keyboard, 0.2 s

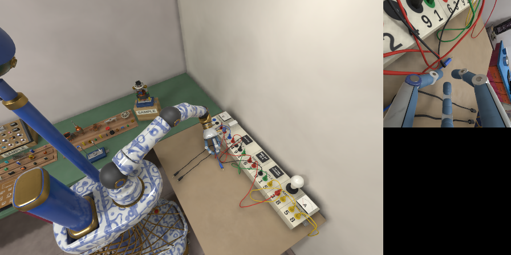R 48 987 628, 26 67 -70, -70 -37 -61, 21, tips 0 -19 146, 16 9 147, -16 10 146. Base. Camera 1052, -8 76 64, 99 10 0

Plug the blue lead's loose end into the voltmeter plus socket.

> d5 f3 s12 i3 j1 z7 thumb 0 -5 -1 index 4 3 0 middle -2 0 0
